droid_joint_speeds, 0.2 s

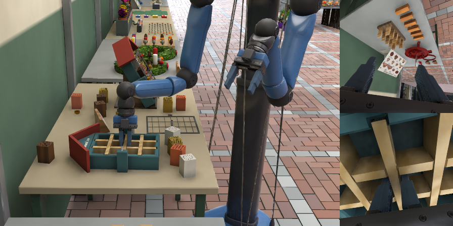R joints 24 4 92 12 -87 -52, 481 -348 53, 23 12 -97, -47 88 0, 20. L joints -10 18 135 0 -109 0, 554 133 406, 69 -12 -71, 17 99 0, 72. Torso joints 805. Base. Camera 1761 509 797, -83 -43 -36, -46 89 2

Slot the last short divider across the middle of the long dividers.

[0.00, -0.01, 0.01, 0.00, 0.00, 0.00, 0.68, 0.01, -0.01, 0.01, 0.01, 0.00, 0.00, 0.23, 0.000, 0.000, 0.000, 0.00]
